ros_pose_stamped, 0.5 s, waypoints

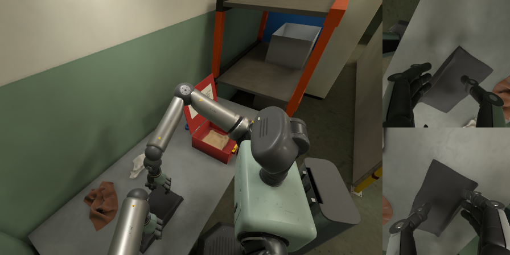R 491 -105 135, 0 -1 -100, -99 -17 0, 58, tips 0 -39 145, 23 37 146, 0 37 147, -23 37 147. L 472 102 137, 0 0 -100, 99 15 0, 58, tips 0 38 145, 23 -38 147, 0 -37 147, -23 -37 146. Base. Camera 237 325 1016, 13 -72 -69, -98 -17 -1
right_pose: {position: {x: 0.4913, y: -0.1052, z: 0.1347}, orientation: {x: 0.765, y: -0.644, z: 0.001, w: 0.003}}
right_gripper: {position: 0.0584}
right_thumb: {thumb_x: 0.0000, thumb_y: -0.0389, thumb_z: 0.1453}
right_index: {index_x: 0.0230, index_y: 0.0369, index_z: 0.1465}
right_middle: {middle_x: 0.0000, middle_y: 0.0372, middle_z: 0.1466}
right_ring: {ring_x: -0.0230, ring_y: 0.0371, ring_z: 0.1467}
left_pose: {position: {x: 0.4718, y: 0.1022, z: 0.1367}, orientation: {x: -0.653, y: -0.757, z: -0.001, w: 0.001}}
left_gripper: {position: 0.0581}
left_thumb: {thumb_x: 0.0000, thumb_y: 0.0384, thumb_z: 0.1448}
left_index: {index_x: 0.0230, index_y: -0.0375, index_z: 0.1467}
left_middle: {middle_x: 0.0000, middle_y: -0.0375, middle_z: 0.1466}
left_ring: {ring_x: -0.0230, ring_y: -0.0375, ring_z: 0.1464}
base: {forward: 0.0000, left: 0.0000, turn_left: 0.000}

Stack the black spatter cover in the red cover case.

right_pose: {position: {x: 0.5695, y: -0.0776, z: 0.1130}, orientation: {x: 0.919, y: -0.394, z: -0.002, w: 0.006}}
right_gripper: {position: 0.0601}
right_thumb: {thumb_x: 0.0000, thumb_y: -0.0400, thumb_z: 0.1453}
right_index: {index_x: 0.0230, index_y: 0.0380, index_z: 0.1465}
right_ring: {ring_x: -0.0230, ring_y: 0.0372, ring_z: 0.1467}
left_pose: {position: {x: 0.4539, y: 0.0544, z: 0.1140}, orientation: {x: -0.399, y: -0.917, z: 0.003, w: -0.006}}
left_gripper: {position: 0.0603}
left_thumb: {thumb_x: 0.0000, thumb_y: 0.0399, thumb_z: 0.1448}
left_index: {index_x: 0.0230, index_y: -0.0377, index_z: 0.1467}
left_middle: {middle_x: 0.0000, middle_y: -0.0376, middle_z: 0.1466}
left_ring: {ring_x: -0.0230, ring_y: -0.0377, ring_z: 0.1464}
base: {forward: -0.0001, left: -0.0001, turn_left: 0.000}
